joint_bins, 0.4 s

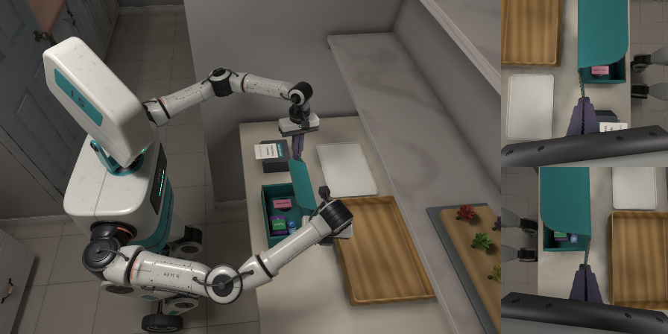R joints 92 17 -65 48 -96 103 -53, 616 -141 174, 3 21 -98, 100 -9 1, 2. L joints 100 30 -85 63 -79 94 -42, 592 182 174, 5 -20 -98, -97 -22 -1, 2. Torso joints 305. Base. Camera 395 -545 1089, 2 60 -80, 100 -3 1

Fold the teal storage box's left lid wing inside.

119 146 131 178 126 124 214 0 134 141 118 166 127 115 208 0 129 128 128 128
